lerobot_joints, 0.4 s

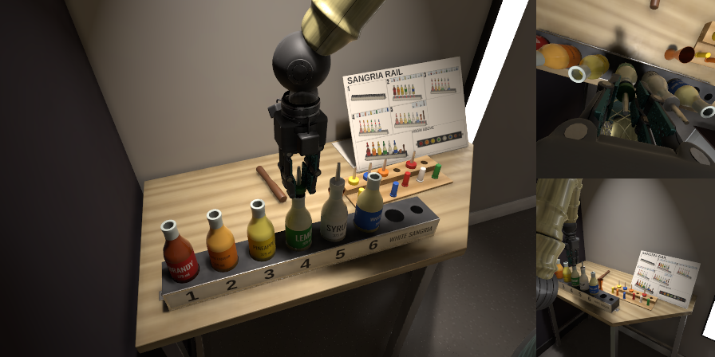R joints 150 5 29 121 -31 -37 66, 592 -16 237, 2 1 -100, -30 -95 -2, 28. Torso joints 603. Camera 208 276 623, 68 -40 -61, -55 -84 -6
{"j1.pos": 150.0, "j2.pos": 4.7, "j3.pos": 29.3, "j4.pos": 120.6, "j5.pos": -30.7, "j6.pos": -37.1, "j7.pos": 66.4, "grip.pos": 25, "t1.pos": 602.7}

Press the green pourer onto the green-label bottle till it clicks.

{"j1.pos": 148.4, "j2.pos": 3.4, "j3.pos": 28.4, "j4.pos": 120.8, "j5.pos": -31.1, "j6.pos": -34.6, "j7.pos": 66.7, "grip.pos": 0, "t1.pos": 602.6}
